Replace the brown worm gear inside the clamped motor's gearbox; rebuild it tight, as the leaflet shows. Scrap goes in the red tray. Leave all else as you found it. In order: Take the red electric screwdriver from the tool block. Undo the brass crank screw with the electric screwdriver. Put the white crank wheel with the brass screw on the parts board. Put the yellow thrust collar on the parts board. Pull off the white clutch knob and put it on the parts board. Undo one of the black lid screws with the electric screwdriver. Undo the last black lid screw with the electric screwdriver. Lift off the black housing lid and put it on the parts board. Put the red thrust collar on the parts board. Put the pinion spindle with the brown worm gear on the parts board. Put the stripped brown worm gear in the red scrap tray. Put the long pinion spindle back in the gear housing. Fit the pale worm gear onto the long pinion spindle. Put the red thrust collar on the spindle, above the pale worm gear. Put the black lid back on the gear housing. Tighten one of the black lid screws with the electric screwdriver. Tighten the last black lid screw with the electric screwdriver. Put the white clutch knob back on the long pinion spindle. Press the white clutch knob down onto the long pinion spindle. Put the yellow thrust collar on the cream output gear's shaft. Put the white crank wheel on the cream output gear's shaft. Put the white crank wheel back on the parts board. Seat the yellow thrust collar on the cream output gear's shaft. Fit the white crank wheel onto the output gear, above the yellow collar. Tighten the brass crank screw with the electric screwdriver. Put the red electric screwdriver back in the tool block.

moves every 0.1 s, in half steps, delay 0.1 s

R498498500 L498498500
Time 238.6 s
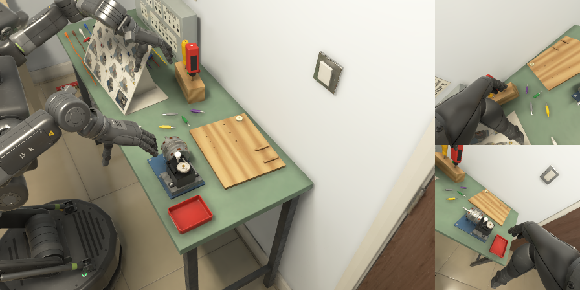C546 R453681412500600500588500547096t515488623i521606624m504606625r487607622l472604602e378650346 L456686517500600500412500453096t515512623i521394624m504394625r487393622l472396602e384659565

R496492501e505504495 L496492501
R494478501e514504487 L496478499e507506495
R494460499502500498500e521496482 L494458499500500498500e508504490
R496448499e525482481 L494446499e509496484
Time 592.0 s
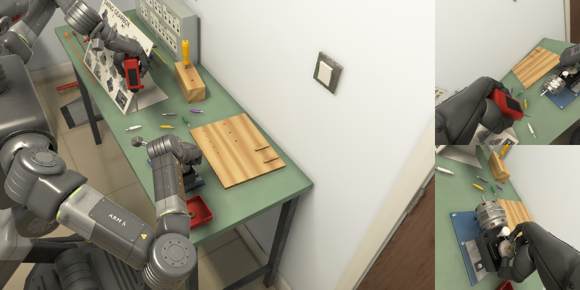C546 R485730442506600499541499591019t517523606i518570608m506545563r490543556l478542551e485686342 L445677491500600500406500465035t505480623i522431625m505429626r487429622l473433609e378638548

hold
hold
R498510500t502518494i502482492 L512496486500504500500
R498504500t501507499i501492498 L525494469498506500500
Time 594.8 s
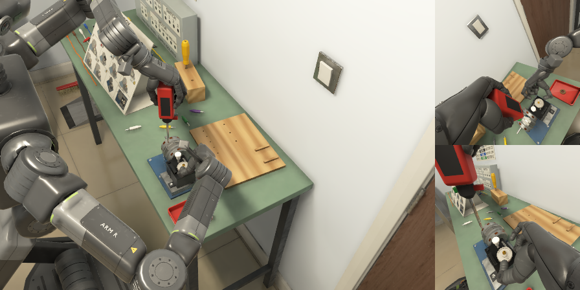C546 R486722442439574528541500591030t516516607i516578607m506543574r490540566l478539559e480684333 L474674454500600495401499490035t505480623i522431625m505429626r487429622l473433609e414634525

hold
hold
hold
R496498503
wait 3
Rt500499501i499501502
Rt501495508i498507510
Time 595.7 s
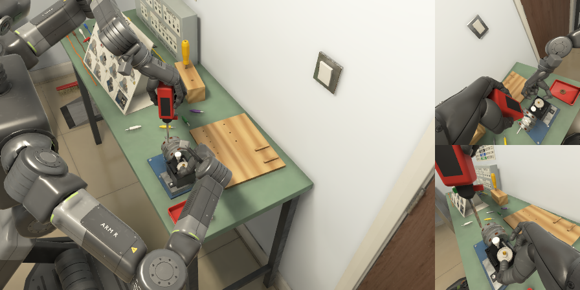C546 R486722442439574528541500591030t516516607i516578607m506543574r490540566l478539559e480685333 L474674454500600495401499490035t505480623i522431625m505429626r487429622l473433609e414634525

Rt503487515i498517516
Rt499478515i499522514
Rt498478509i501516507
Rt498485502
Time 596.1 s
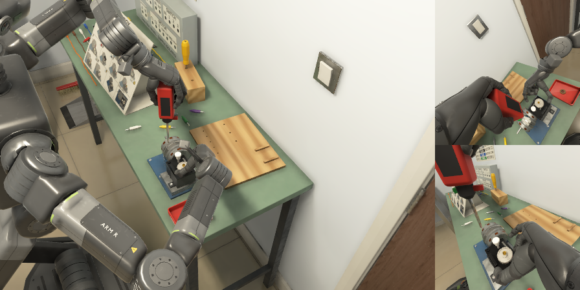C546 R486722442439574528541500591058t517499623i514600624m506543574r490540566l478539559e480685333 L474674454500600495401499490035t505480623i522431625m505429626r487429622l473433609e414634525

Ri501504499
Rt499497499
hold
hold
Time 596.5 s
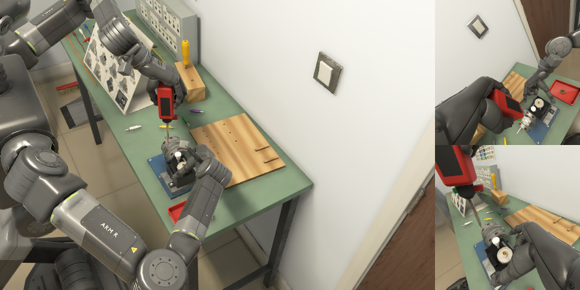C546 R486722442439574528541500591071t515488623i515605624m506543574r490540566l478539559e480685333 L474674454500600495401499490035t505480623i522431625m505429626r487429622l473433609e414634525

hold
R496502501t500509502i500490502 L503498493
R496508501t501515502i500484502 L512500486
R494518501t501516501i500483501 L523504471
R494524501t500512500i500488500 L531508462
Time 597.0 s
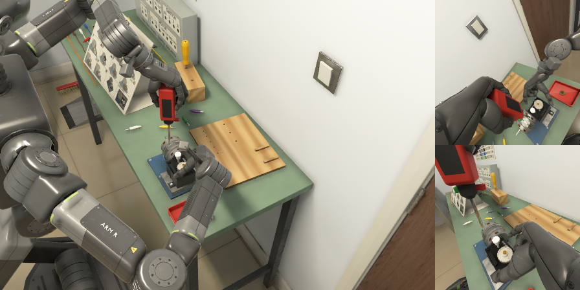C546 R485724442439574528541500591055t515498625i515593626m506543574r490540566l478539559e480685333 L476675452500600495401499490035t505480623i522431625m505429626r487429622l473433609e416634524

R494520501t500510500i500488500 L540514452
R496510501t500512500i500494500 L541520449
Rt500506500i500495500 L533528459
Rt500503500i500496500 L518532476
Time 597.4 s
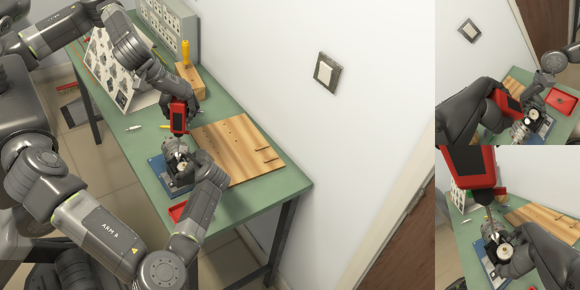C546 R485727442439574528541500591035t515512625i515581625m506543574r490540566l478539559e479687333 L484679443499600496401499490035t506480623i522431625m505428626r487431622l473433609e423635515

R496498503t500502500 L504526491e508508490
R496498503 L498514500
Rt500501500i500497500 L496504501
Rt500508499i500491499m500500498r500500499l500500499
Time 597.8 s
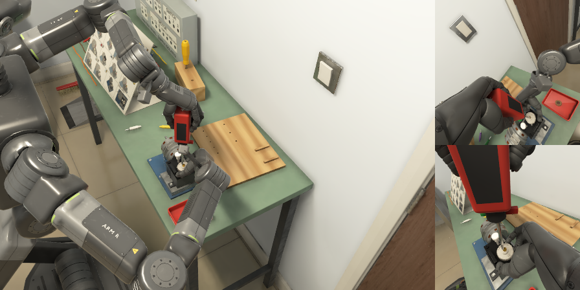C546 R485727442439574527541500591031t515515625i515577625m506543574r490540566l478539559e479687333 L486684441500600495401499490035t506480623i522431625m505428626r487432621l473433609e426637512

Rt500502500i500498500m500501500r500500501l501500500
Ri500503500m500500501
Rt500497500r500500501l500500501
Rt500501500i500498500
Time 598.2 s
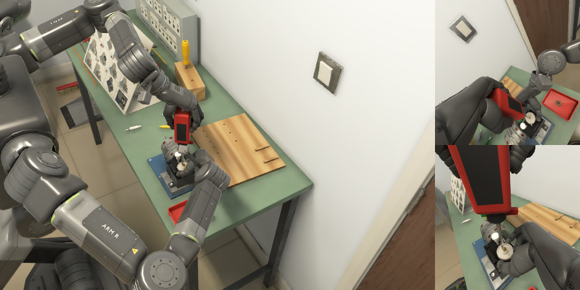C546 R485727442439574528541500591027t515518625i515576625m506544574r490540566l479539559e479687333 L486684441500600495401499490035t506480623i522431625m505428626r487432621l473433609e426638512

Rt500505500
Lt507462487m500514496
Rt500505500i500495500
Rt500504500
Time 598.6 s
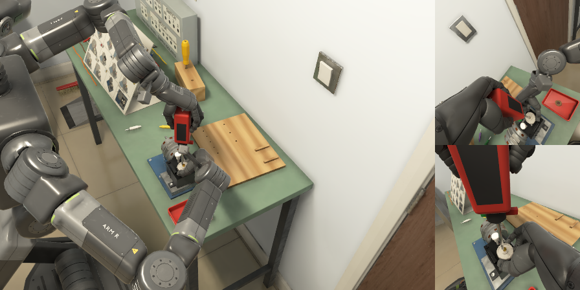C546 R485727442439574528541500591022t515521625i515573625m506543575r490540566l478539560e479687333 L486684441500600495401499490035t505480623i522431625m506428626r487432622l473433609e426638512

Rt500504500i500495500
Rt501511498i501490498m500500499r500500499l501500499
Rt502525492i503476492m500500497r500500497l501500497
Rt504538485i506464485 Lt510462488m499514495
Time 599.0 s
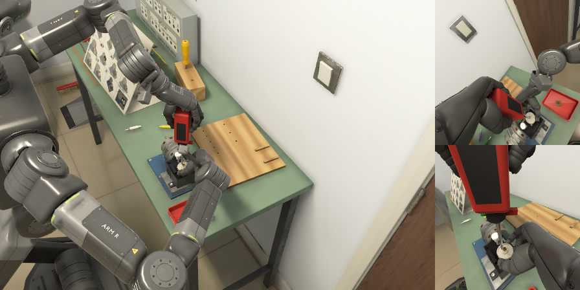C546 R485727442439574528541500591019t515523625i515570626m506543574r490540566l479539559e479687333 L486684441500600495401499490035t503479623i522432625m506428626r487431622l473433609e426638512

Rt504537484i506464484m500500497r500500497
Rt504538484i507463483m500500497r500500497l501500498
Rm500500497l501500498 Lt511462487
Rm500500497r500500497l500500498
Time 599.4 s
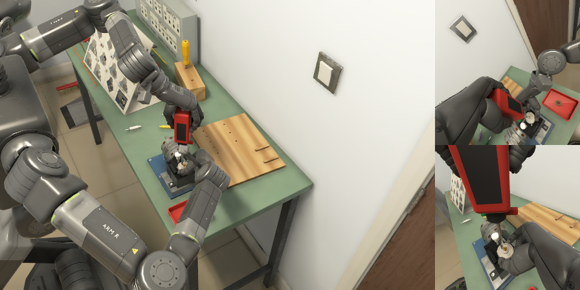C546 R485727442439574528541500591017t516525624i514570625m506543570r490540562l479539556e479687333 L486684441500600495401499490035t504479623i522431625m506428626r487431622l473433609e426638512

Rt503538484m500500497r500500497l500500498
hold
Rm500500497r500501497l500501498 L496496501502500498500
L494494501501500496500
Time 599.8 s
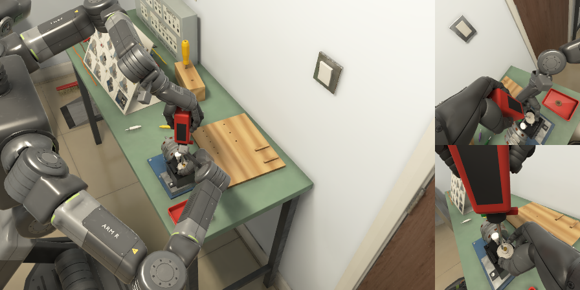C546 R485727442439574528541500591017t515525624i514570625m506544567r491540559l479539554e479687333 L486684441500600495401499490035t505479623i522431625m506428626r487432621l473433609e426638512

Rm500500497l500501498 L492492501503500493500
Rm500501498r499501499 L492492501503500493500
L492492501503500493500
hold
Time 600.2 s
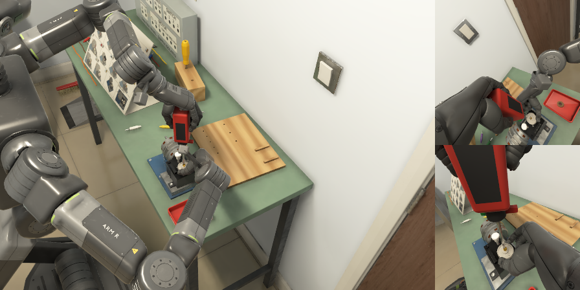C546 R485727442439574528541500591017t515525624i514570625m506544564r490541557l479541552e479687333 L485684441504600497401503490035t505479623i522431625m506428626r487432621l473433609e425637513

Ri507462483m500501499r500501499l500501499
hold
hold
hold
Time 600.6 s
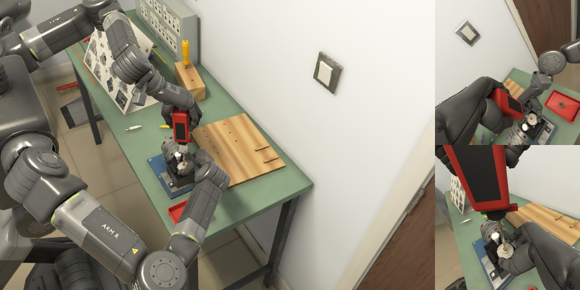C546 R485727442439574528541500591017t515525624i515570625m506545563r490542556l478541551e479687333 L485683441505600498401505490035t505479623i522431625m506428626r487432621l473433609e425637513

L496496501
L496500501
L496504501
L496510501
L496514501
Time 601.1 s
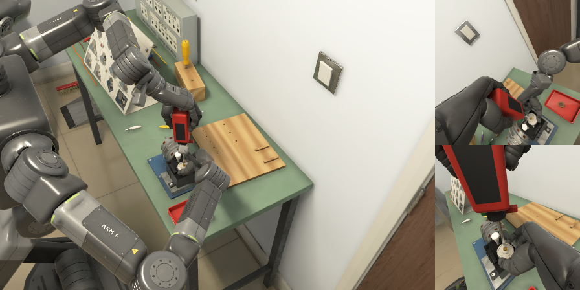C546 R485727442439574527541500591017t515525624i515570625m506545563r490542556l478542551e479687333 L485684441505600498401505490035t505479623i522431625m506428626r487432621l473433609e425637513

L496518501
L496520503
L496518503
L498514502500502502500
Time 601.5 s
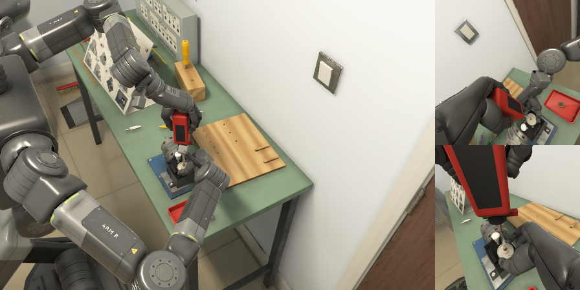C546 R485727442439574527541500591017t514525624i515570625m506545563r490542556l478542551e479687333 L485686441506600497401506490035t505479623i522431625m506428626r487432621l473433609e425638513

L498512502
hold
L496510503
Lt512462487m499515495r500502500
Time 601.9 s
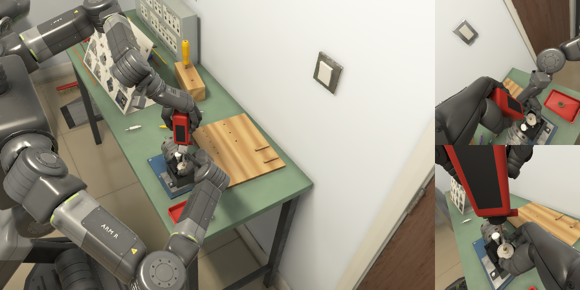C546 R485727442439574528541500591017t514525624i515570625m506545563r490542556l478542551e479687333 L485686441505600498401505491035t504479623i522431625m506427626r487432621l473433609e425638513

hold
hold
hold
L496510503
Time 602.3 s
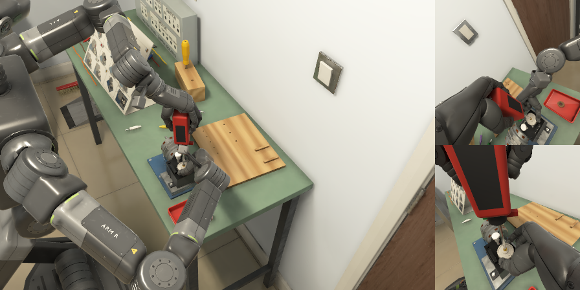C546 R485727442439574528541500591017t514525624i515570625m506545563r490542556l478542551e479687333 L485686441505600498401505491035t506479623i522431625m505428626r487432622l473433609e425638513

hold
L496512503500502500500
hold
L498510502
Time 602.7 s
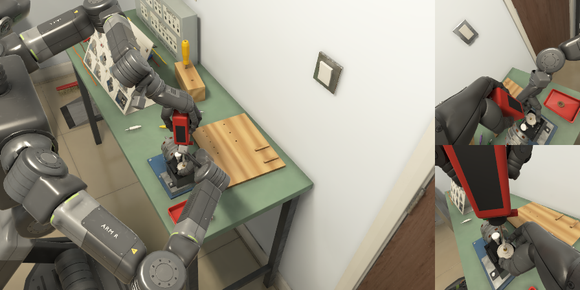C546 R485727442439574528541500591017t514525624i515570625m506545563r490542556l478542551e479687333 L485686441505600498401505491035t507479623i522431625m505428626r487432622l473433609e425638513

Lt508462487r500502500
hold
L496510503
hold
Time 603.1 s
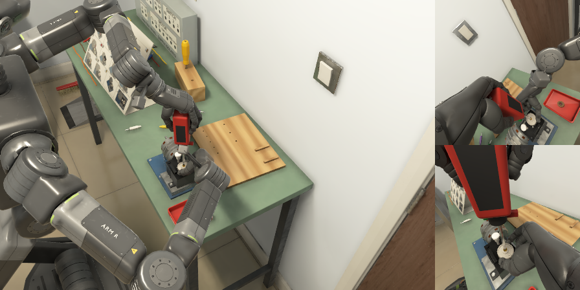C546 R485727442439574528541500591017t514525624i515570625m506545563r490542556l478542551e479687333 L485686441505600498400505492035t506479623i522431625m505428626r486432622l473433609e425639513

L496510503
hold
Rt506538484r500501500 L496512503
hold
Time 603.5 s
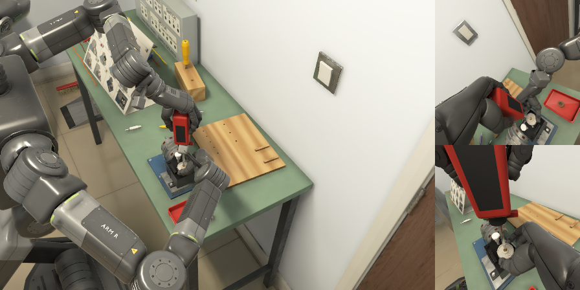C546 R485727442439574528541500591017t514525624i515570625m506545563r490542556l478542551e479687333 L485686441505600498400505492035t506479623i522431625m505427626r486432622l473433609e425639513

L496510503500502500500
hold
hold
L498512502
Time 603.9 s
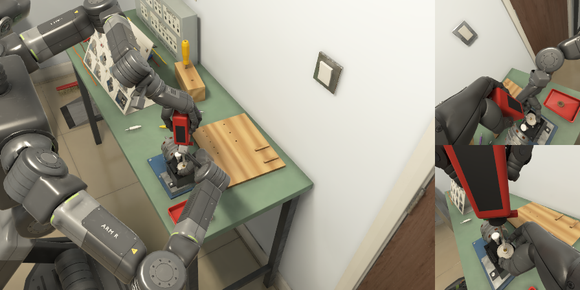C546 R485727442439574528541500591017t515525624i515570625m506545563r490543556l478542551e479687333 L485686441506600498400506493035t506479623i522431625m505427626r486432622l473433609e425639514

hold
L496510503
L496510501t509463487m500515494r501503500
hold
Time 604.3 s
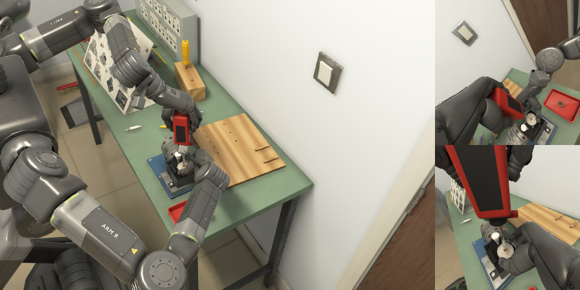C546 R485727442439574528541500591017t515525624i515570625m506545563r490543556l478542551e479687333 L485686441506600498400505493035t506479623i522431625m505427626r486432622l473433609e425639514

hold
Lt508463487r500504499
hold
hold
